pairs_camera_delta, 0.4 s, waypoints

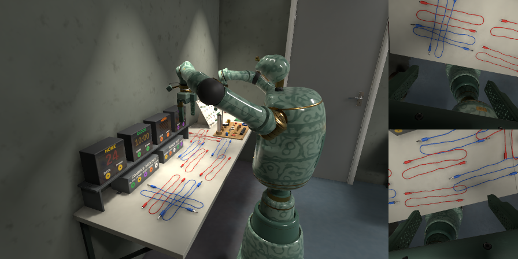R 164 -153 1497, -13 90 41, 42 -33 85, 110. L -33 -64 1081, 2 94 35, 42 -32 85, 110. Base. Camera 753, -2 -94 -34

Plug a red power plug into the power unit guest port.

R: position x=-1 y=+0 z=+0 | L: position x=-1 y=+0 z=+0 | base forward=+37 left=-35 turn_left=+3.8
